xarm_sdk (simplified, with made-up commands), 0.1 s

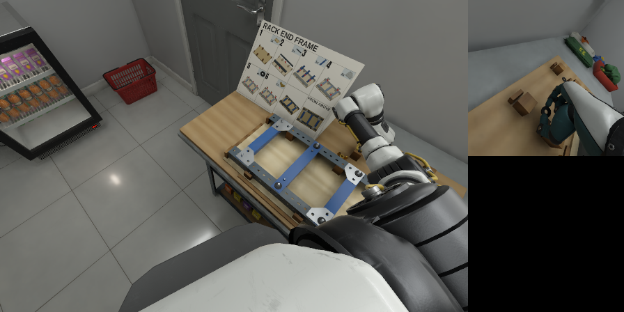R 246 -688 58, 0 0 -100, -83 -56 0, 9, tips 18 30 107, 18 62 108, 7 45 63, -10 42 56, -22 42 51. Base. Head -26 57. Camera 54 -37 709, 48 -23 -84, -44 -90 0
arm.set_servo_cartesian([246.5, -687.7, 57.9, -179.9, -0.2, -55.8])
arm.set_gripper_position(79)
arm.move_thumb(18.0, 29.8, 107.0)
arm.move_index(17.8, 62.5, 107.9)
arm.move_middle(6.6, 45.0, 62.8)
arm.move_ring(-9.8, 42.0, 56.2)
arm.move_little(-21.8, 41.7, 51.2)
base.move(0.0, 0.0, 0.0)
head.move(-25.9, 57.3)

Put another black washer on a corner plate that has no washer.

arm.set_servo_cartesian([253.2, -667.6, 98.8, -179.8, -0.1, -51.3])
arm.set_gripper_position(0)
arm.move_thumb(18.5, 36.9, 103.6)
arm.move_index(19.1, 54.9, 104.6)
arm.move_middle(6.6, 45.0, 62.7)
arm.move_ring(-10.7, 42.6, 55.6)
arm.move_little(-21.1, 40.9, 51.7)
base.move(0.1, 0.0, 0.0)
